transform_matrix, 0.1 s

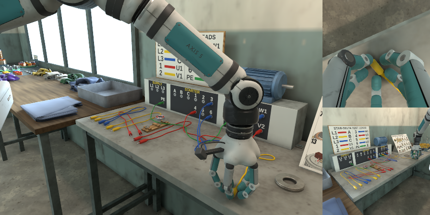R 666 -284 23, 0 0 -100, 86 50 0, 29, tips 0 -22 147, 22 -7 147, 13 19 147, -13 18 147, -21 -7 147. Camera 290 -667 403, 40 86 -31, 91 -42 -1
matrix: -0.504 0.863 -0.001 0.666 0.863 0.504 0.002 -0.284 0.002 0.000 -1.000 0.023; gripper: 0.029; thumb: 0.000 -0.022 0.147; index: 0.022 -0.007 0.147; middle: 0.013 0.019 0.147; ring: -0.013 0.018 0.147; little: -0.021 -0.007 0.147

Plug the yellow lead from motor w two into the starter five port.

matrix: -0.503 0.864 0.000 0.666 0.864 0.503 0.000 -0.284 0.000 0.001 -1.000 0.015; thumb: 0.000 -0.023 0.147; ring: -0.013 0.019 0.147
